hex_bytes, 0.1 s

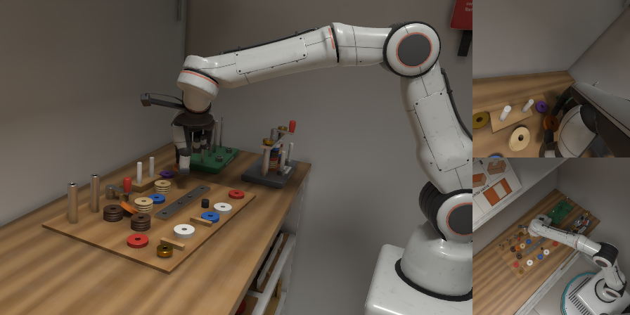R -109 370 984, 1 100 0, -19 0 98, 20, tips 24 37 155, 24 95 156, 9 62 96, -14 58 85, -30 57 77. Base. Camera 1276, 3 31 95, 100 -9 0

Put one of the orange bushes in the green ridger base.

7D284478B7FF7F5719F5A8008008008008008008008097ED8018047F37FD8077F2800800800
